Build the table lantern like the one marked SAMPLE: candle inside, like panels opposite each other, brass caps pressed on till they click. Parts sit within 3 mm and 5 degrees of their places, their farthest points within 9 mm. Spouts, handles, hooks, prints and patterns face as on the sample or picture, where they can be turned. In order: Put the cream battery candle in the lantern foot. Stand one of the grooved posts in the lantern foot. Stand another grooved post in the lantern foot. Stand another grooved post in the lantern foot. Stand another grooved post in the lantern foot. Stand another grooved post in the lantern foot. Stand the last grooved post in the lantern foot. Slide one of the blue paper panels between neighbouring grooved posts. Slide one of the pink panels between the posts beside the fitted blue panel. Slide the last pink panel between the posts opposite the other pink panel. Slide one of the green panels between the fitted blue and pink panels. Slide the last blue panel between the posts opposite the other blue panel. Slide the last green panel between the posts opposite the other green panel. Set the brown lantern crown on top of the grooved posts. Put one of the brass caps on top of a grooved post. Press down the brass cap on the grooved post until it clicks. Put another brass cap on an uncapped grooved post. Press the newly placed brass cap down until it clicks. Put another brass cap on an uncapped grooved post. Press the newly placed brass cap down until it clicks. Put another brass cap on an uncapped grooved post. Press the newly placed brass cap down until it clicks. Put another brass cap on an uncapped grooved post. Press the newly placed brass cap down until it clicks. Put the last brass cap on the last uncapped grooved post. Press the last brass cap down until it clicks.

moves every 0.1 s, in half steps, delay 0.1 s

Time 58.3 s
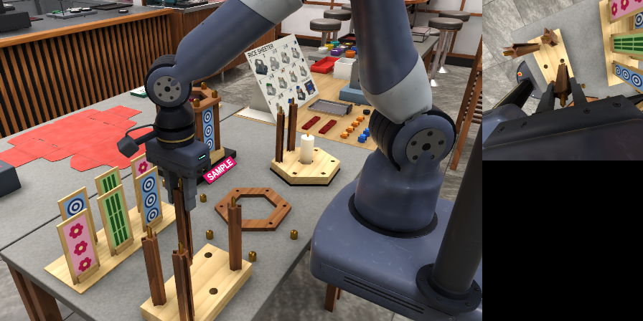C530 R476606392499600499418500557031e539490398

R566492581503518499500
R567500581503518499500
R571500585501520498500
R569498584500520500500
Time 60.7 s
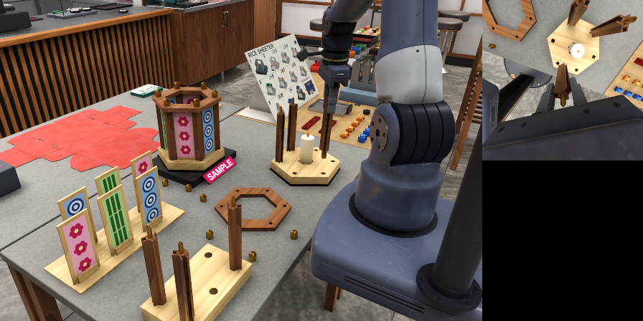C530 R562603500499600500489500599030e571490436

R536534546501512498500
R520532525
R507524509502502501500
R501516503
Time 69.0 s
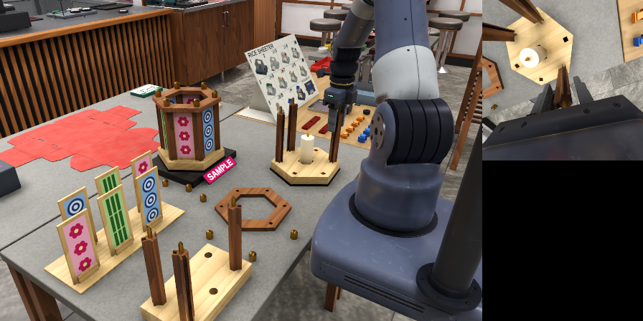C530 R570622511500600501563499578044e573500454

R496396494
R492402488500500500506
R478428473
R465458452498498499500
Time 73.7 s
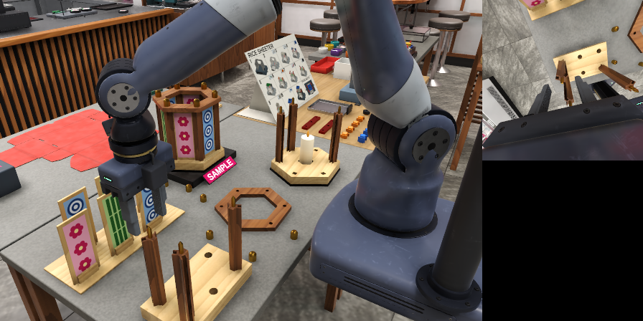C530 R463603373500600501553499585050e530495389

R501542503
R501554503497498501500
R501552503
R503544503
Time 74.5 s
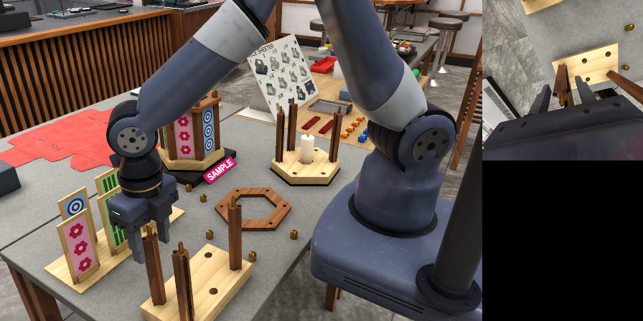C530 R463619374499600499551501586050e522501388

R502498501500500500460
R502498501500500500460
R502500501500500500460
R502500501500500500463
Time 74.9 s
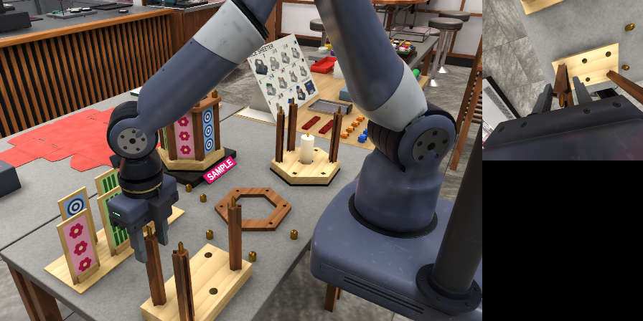C530 R463620374499600499551501586036e522501388

hold
hold
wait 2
R502484501
R503464503
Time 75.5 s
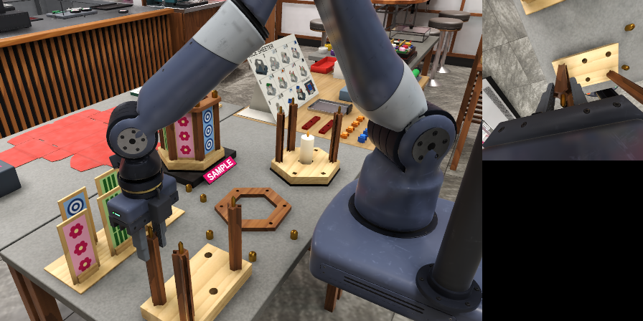C530 R463619373499600500551501586031e522501388

R507438509500502500500
R516424519500504500500
R536434541500506500500
R555458564500508500500
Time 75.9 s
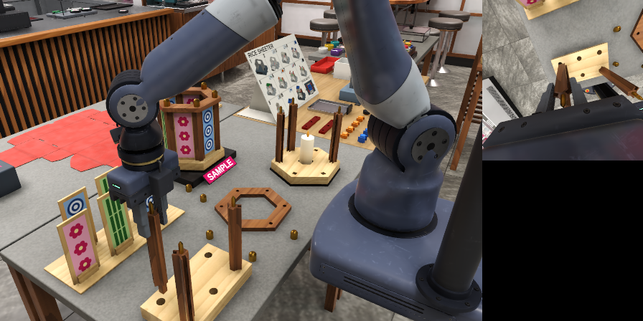C530 R465606376499600499553501585031e529496390

R566482579500510500500
R571494585500510500500
R574498588501510498500
R572498587501510498500
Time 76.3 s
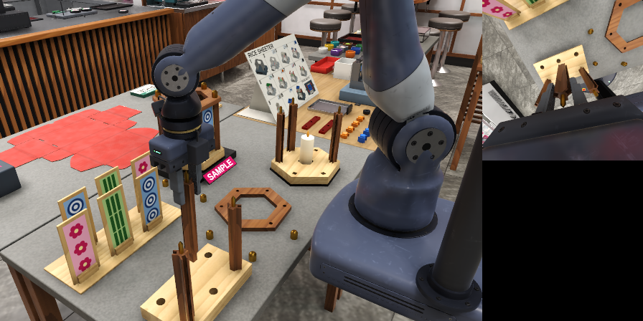C530 R479603393499600499559501581031e542489397

R572500587502512501500
R574500588502512501500
R574498586501510498500
R572498585501510498500
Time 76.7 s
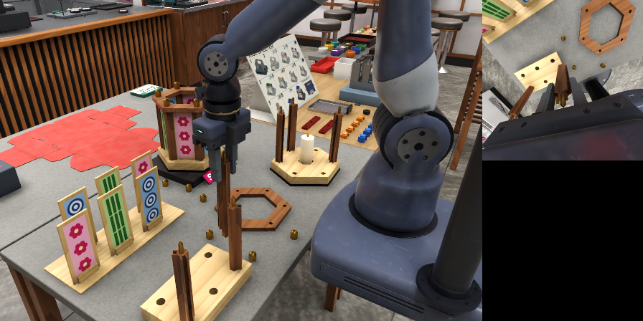C530 R495603412499600499565501576031e553485403

R572500587503510499500
R572500587503510499500
R572500587501510498500
R572498587500510500500
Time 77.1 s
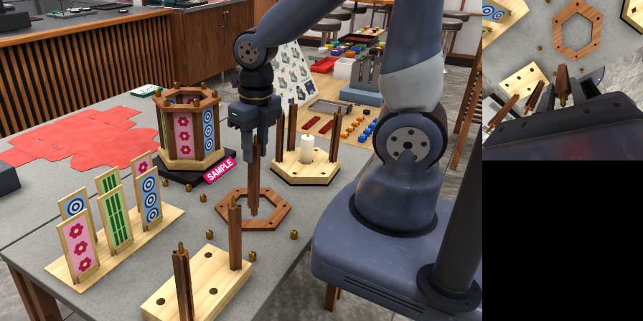C530 R510603431499600500571501570031e562483406

R572498587502510501500
R572500587503510499500
R571500589501510498500
R571500589501510498500
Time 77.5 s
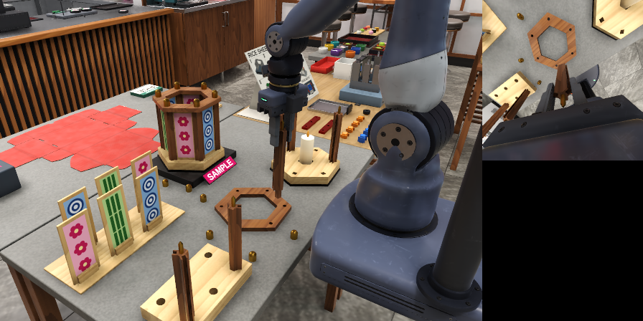C530 R525603449499600500576501565031e567483408

R570500586501510498500
R571500589503510499500
R572500592503510499500
R572498592501510498500
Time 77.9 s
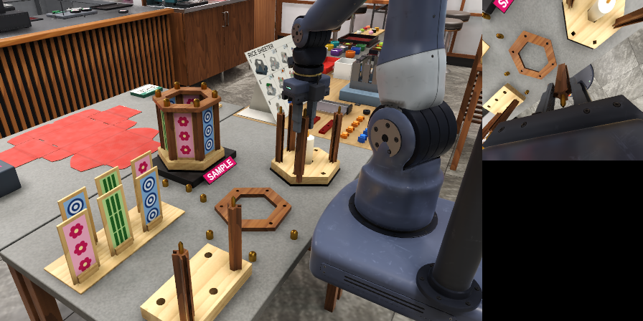C530 R541603468499600500581501559031e568484414

R571500589501510498500
R569504588501510498500
R558518573503510499500
R544532558503508499500
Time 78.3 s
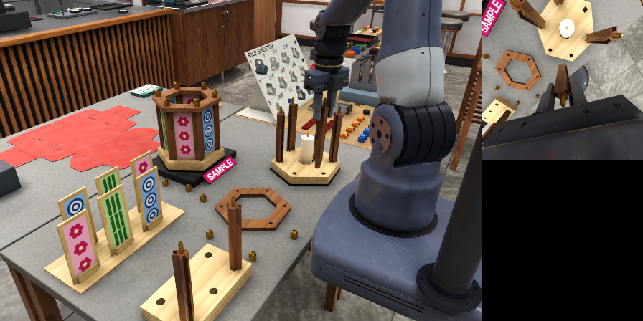C530 R556604486500600500585501552031e569486425

R526534533
R511528515
R503518503
R500508500
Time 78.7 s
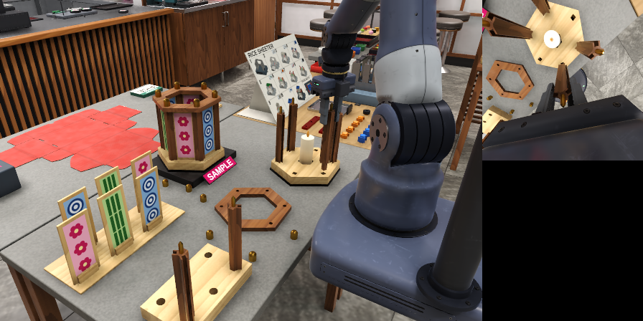C530 R561610493500600501587500550031e570489435

R498504499
hold
hold
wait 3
R499498497
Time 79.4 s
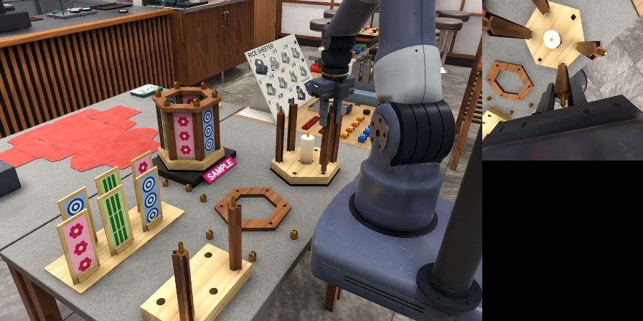C530 R560611493500600501587500550031e570490436

hold
hold
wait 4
R500506500498498499500
R500510500
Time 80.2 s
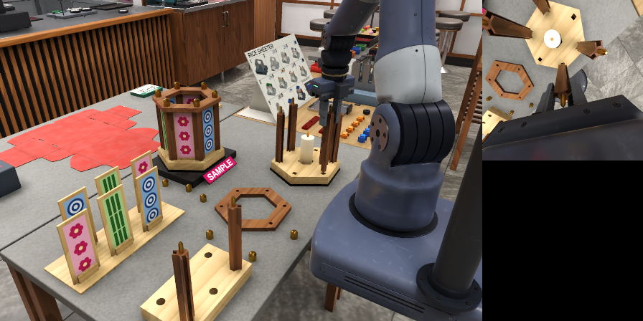C530 R560611492500600501587500550031e570490436

R500512500498498499500
R500512500
R500514500
R501522498
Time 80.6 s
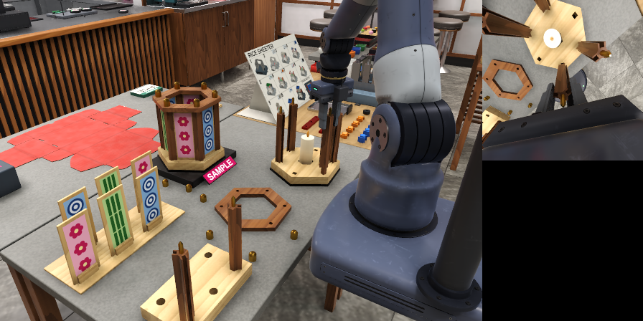C530 R560613493501600499586500551031e569491438

R501536498
R503546497
R503544497
R501538496
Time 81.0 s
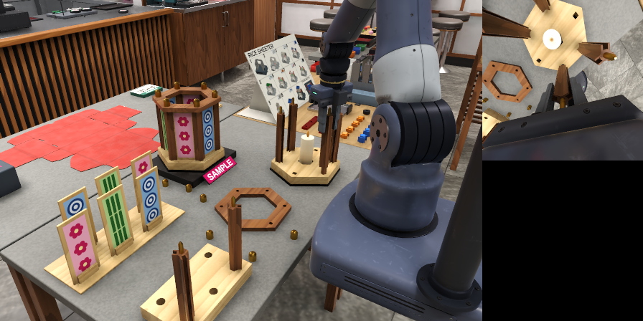C530 R560617493500600500586500551031e569492441

R500500500500500500500
hold
hold
hold
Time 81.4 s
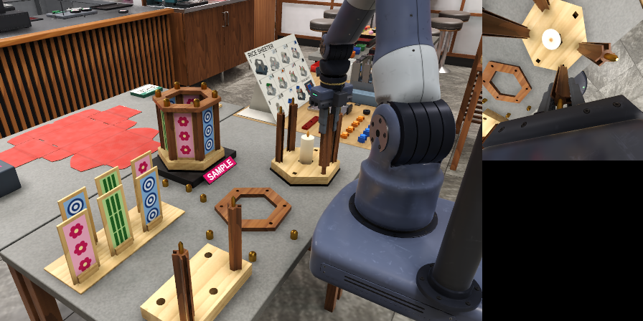C530 R560617493500600500586500551026e569492441

hold
R500496500
R500492500
R500492500500492500500
R501496498502486501500
R503498499501484503500
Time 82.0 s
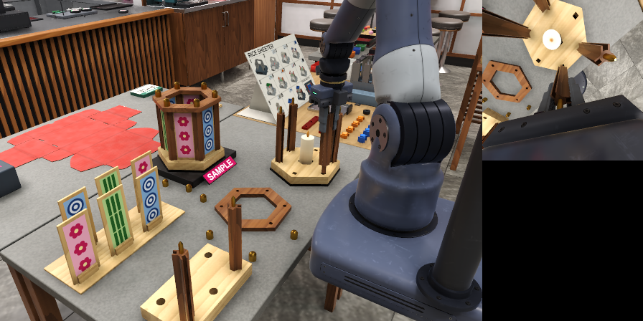C530 R560616493500600500585500553025e569492441

R503498499501482503500
R502498501501476503500
R501498498501468503500
R501498498501466503500
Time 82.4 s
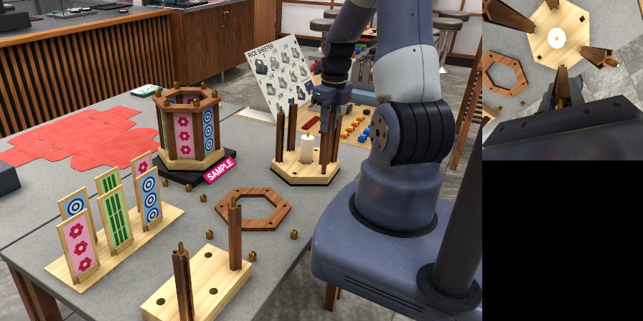C530 R560616493499600501576501565025e569492440

R503498499502466501500
R503498499502466501500
R501498498503468503500
R501500498501474503500
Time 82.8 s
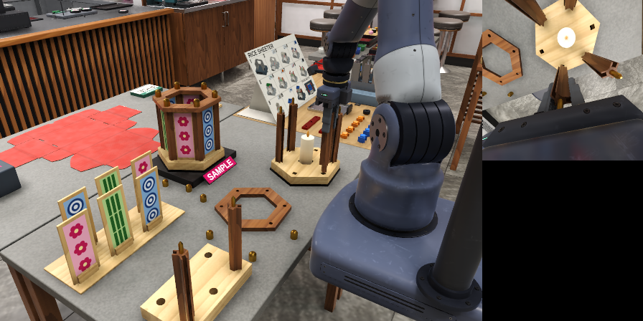C530 R561616493498600501556500583025e570491439

R501500498502478501500
R501498498502482501500
R501498498502484501500
hold
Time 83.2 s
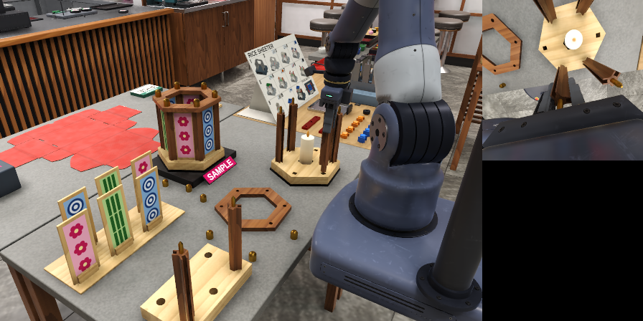C530 R561615493496600502541500591025e570491439

hold
hold
R501500498499494502500
R503502499499492502500
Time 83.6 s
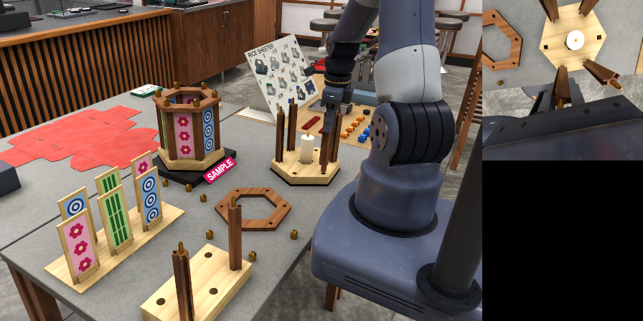C530 R561616492496600502537500593025e570491439

R503506499500494500500
R501508498
R501510498
R500510500
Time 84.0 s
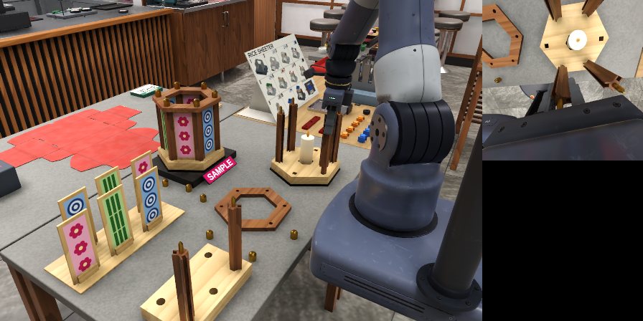C530 R561617492495600502533500594025e570491440

hold
hold
hold
R501508498
R501516498
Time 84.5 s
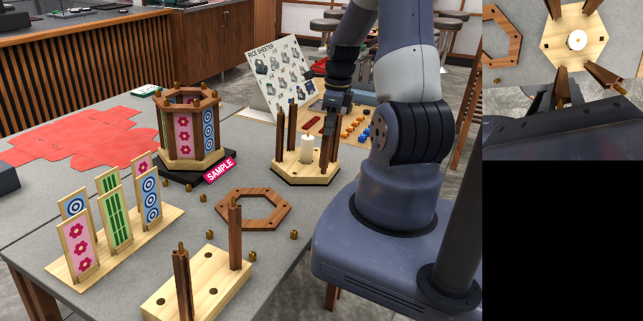C530 R561618492495600502534500594025e570492441

R501526498
R501534498
R500536500
R501534498
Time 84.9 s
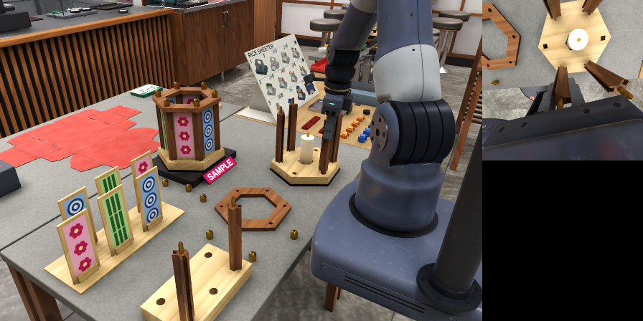C530 R561621492495600502534500594025e570493443

R501528498
hold
hold
R501512498
R501504498500498500518
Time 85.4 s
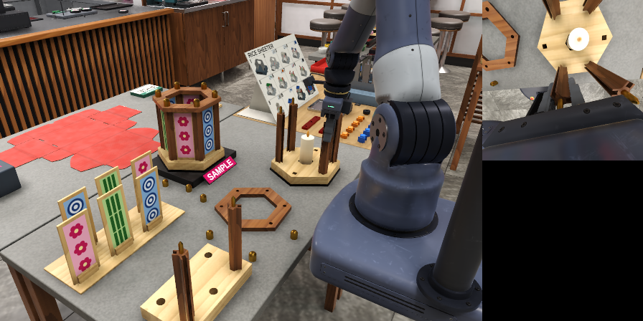C530 R561623492495600502535500594025e570494445

R501502498
hold
hold
R500498500
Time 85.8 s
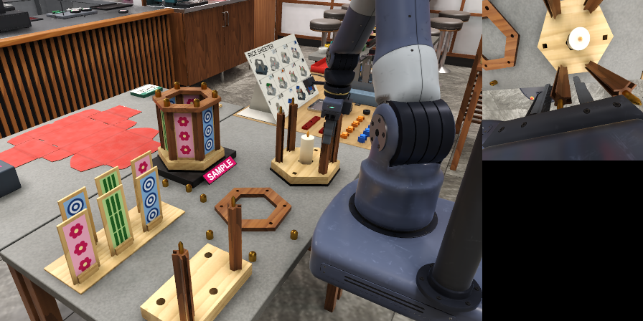C530 R561623492495600502534500594043e570494445

hold
hold
R500482500
R500462500
R500434500
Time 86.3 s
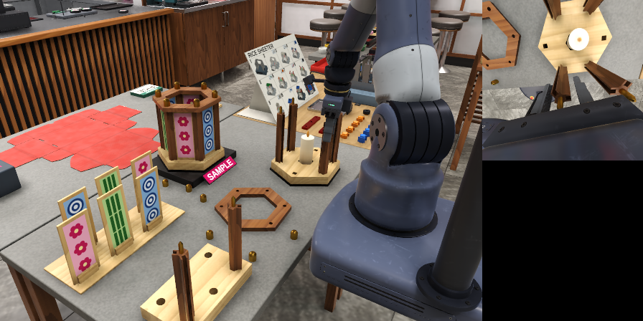C530 R561620492495600502534500594043e570493444

R499410497500500500506
R494402493500494500500
R486412486500486500500
R469440469501480498500
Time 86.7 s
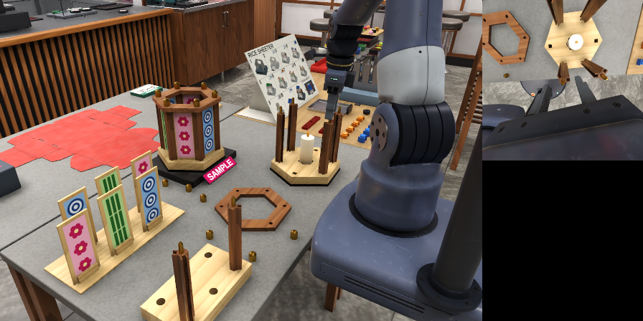C530 R560601492495600502531499595049e572487430

R453474450501476498500
R438492433501470498500
R430500424501466498500
R430506420500464500500
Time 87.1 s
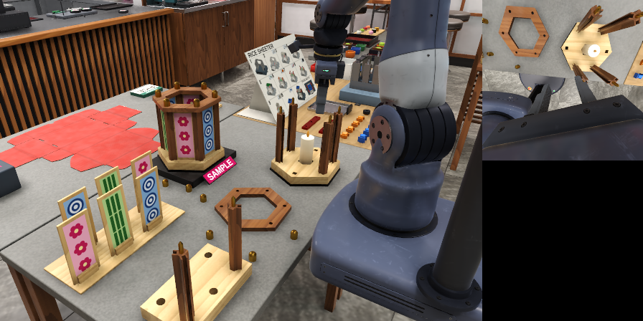C530 R549596480496600502511498599049e571484417

R429506415500464500500
R432504414500464500500
R434504415500464500500
R437506414500464500500
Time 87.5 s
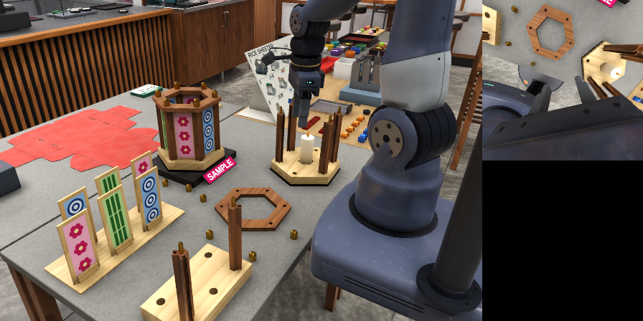C530 R534597461497600502484497599049e571483408

R437506412499464497500
R440504411499464497500
R441506409500464500500
R445506408499464502500
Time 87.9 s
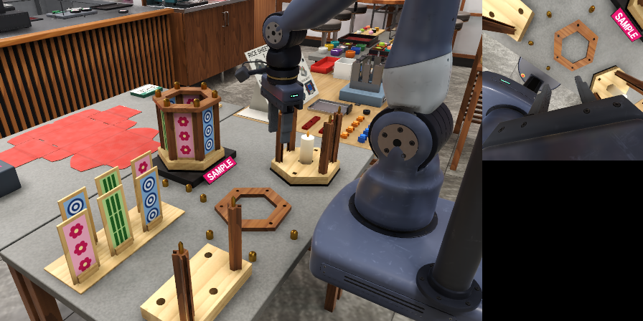C530 R520598442499600502458497591049e571482404

R446506407498464499500
R448504405498464499500
R449504404498464499500
R452504402498464499500
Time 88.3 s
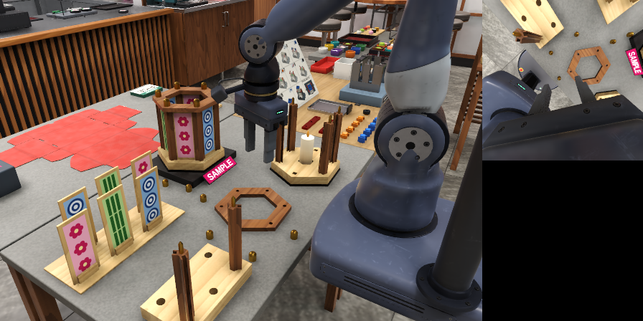C530 R509599421499600502435498576049e569483402

R453506403498464499500
R460510414498468499500
R469514430498476499500
R480516452498484499500
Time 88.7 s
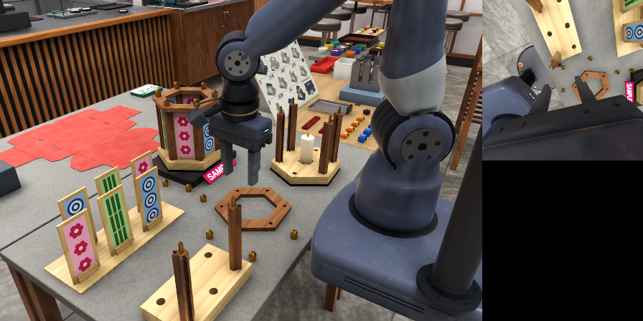C530 R500601402500600502418499557049e562483401

R488516474497490501500
R495512490
R499506497
hold
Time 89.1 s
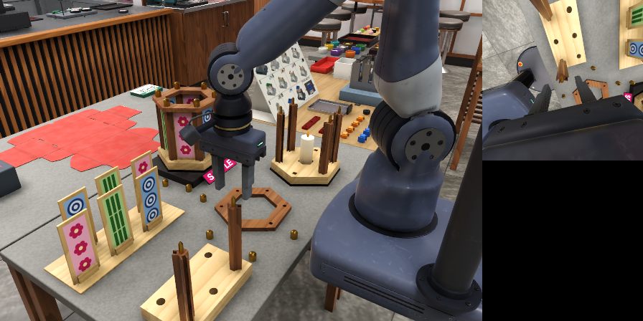C530 R498604396500600501415499552049e557484399

R501502503
R501500503
hold
hold
hold
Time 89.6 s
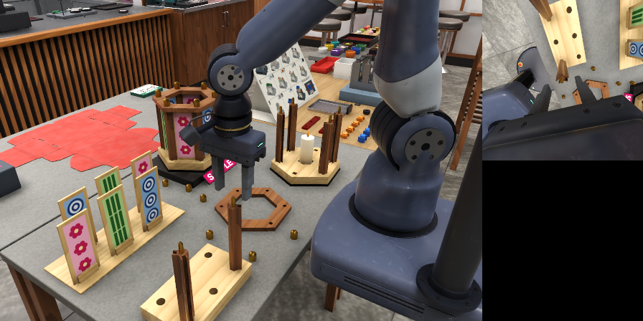C530 R498604396499600501415499552049e556484399

R502512501
R502526501
R501542498
R501552498498502499500
R502552501
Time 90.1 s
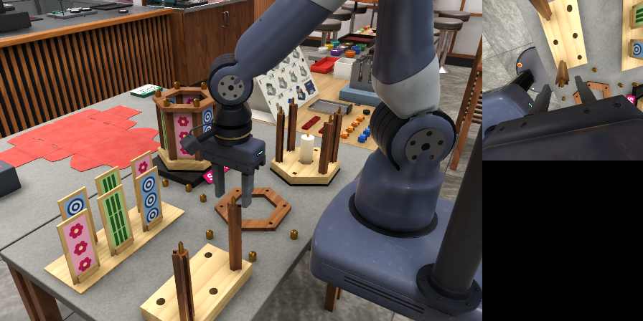C530 R498609396499600501415499552049e552485399

R502544501
R502528501
R502516501
hold
